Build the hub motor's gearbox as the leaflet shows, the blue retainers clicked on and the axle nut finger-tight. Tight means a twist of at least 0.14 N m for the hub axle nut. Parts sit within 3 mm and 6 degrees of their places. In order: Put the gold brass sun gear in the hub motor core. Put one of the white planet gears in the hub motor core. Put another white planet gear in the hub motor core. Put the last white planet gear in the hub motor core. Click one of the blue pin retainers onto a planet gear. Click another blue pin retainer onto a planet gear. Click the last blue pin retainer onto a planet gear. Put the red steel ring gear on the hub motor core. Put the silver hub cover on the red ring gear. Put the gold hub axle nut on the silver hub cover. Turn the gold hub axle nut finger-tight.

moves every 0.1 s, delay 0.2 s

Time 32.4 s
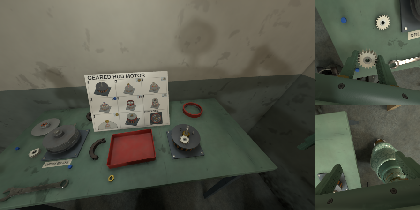C539 R598565268500600500522500402110e638535214 L354595294499600501593501463038e365557224

L555492507500507499500
L555492507500507499500e497490516
L555492508500506499500e497491522
L556492508500506499500
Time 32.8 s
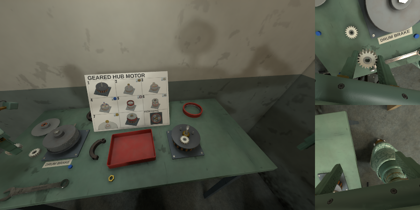C539 R598565268500600500522500402110e638534214 L377592297499600500589501454038e364553229

L555492507500507499500
L555491507500507499500
L555492508500507499500
L555492508500507499500
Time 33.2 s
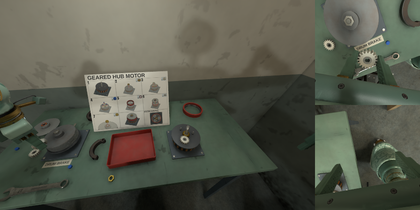C539 R598565268500600500522500402110e638534214 L400588300499600500584501445038e363546241

L555492507500507499500
L555492507500506499500
Re500501500 L556492507500506499500e520477551
L556491508501507499500e526475550
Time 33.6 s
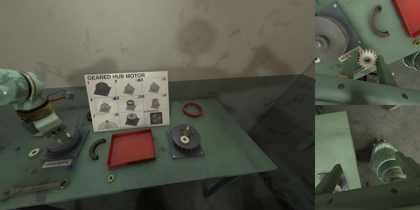C539 R598565268500600500522500402110e638534214 L423585303499600500578500437038e367538261

L555491508501507499500
L555492508500507499500
L555492508500507499500
L555492508500506499500
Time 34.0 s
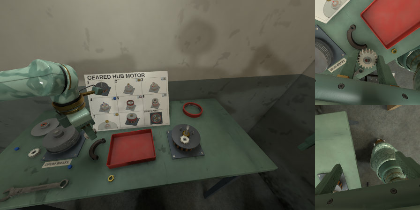C539 R598565268500600500522500402110e638535214 L446581306499600500571500430038e380527283

L555492508500506499500
L555491508501507499500
L555491507501507499500
L555492507501506499500
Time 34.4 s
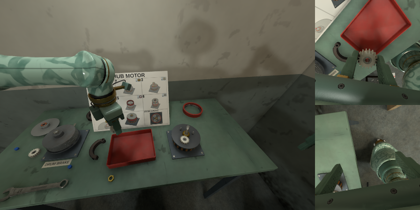C539 R598565268500600500522500402110e638535214 L469578310500600500564500423038e400521298

L555492508500506499500
L555492508500507499500
L555492508501507499500
L555492507501507499500
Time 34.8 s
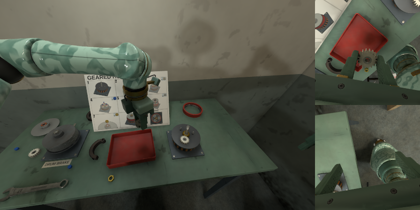C539 R598565268500600500522500402110e638535214 L492575313500600499557500418038e422517307

L555491507501507499500
L555492508501506499500
L555492508501506499500
L554495508501507499500
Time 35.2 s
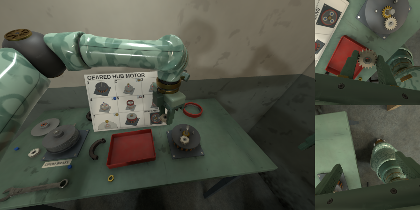C539 R598565268500600500522500402110e638535214 L515572316500600500548500412038e445516309

L551506507501507499500
L545521506501506499500
L529536504501507499500
L514546502501507499500
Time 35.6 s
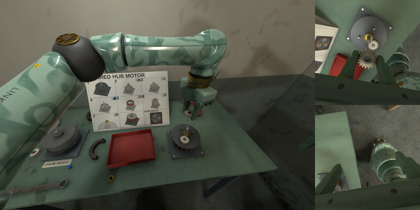C539 R598565268500600500522500402110e638535214 L537573319500600499539499408038e467521306

L505543501501506499500
L501533500501505499500
L500519500500503500500
L500508500
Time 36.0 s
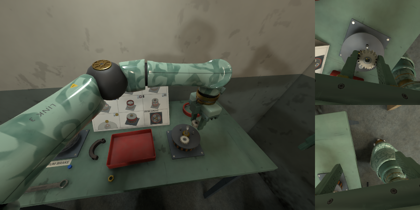C539 R598565268500600500522500402110e638535213 L543590320501600500531500405038e471533307

hold
hold
hold
L499508500
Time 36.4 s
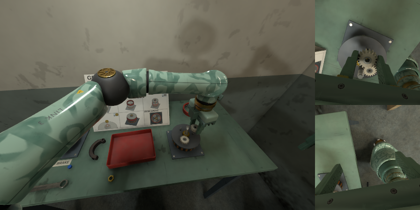C539 R598565268500600500522500402110e638535214 L543594320501600500529500404038e471534307

L499516500
L499516500
L499511500
L500508499
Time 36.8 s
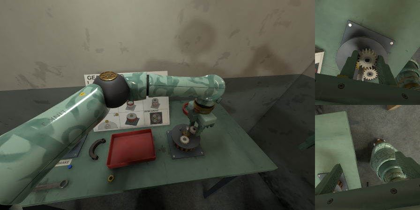C539 R598565268500600500522500402110e638535214 L543599320501600500529499404038e471537307

L500508499
L500508499
L500508500
L500505500
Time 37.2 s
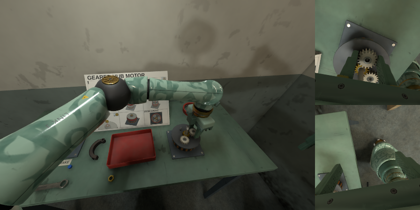C539 R598565268500600500522500402110e638535214 L543602320501600500529499404038e471540307

hold
hold
hold
L500500499501500499510
L500500499501500499508
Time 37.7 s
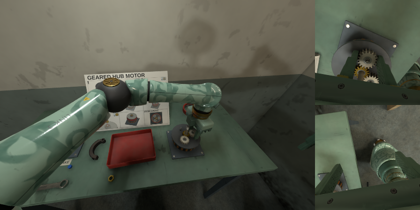C539 R598565268500600500522500402110e638535214 L543604320501600500529499404038e471541307

L500500499500500500500
hold
hold
hold
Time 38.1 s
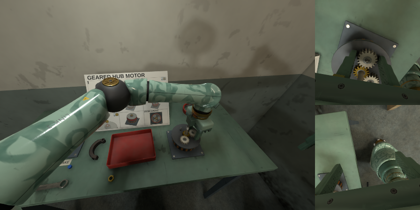C539 R598565268500600500522500402110e638535214 L543604320501600500529500404046e471541307

L500488499500500500510
L497476499
L481473499
L464478497
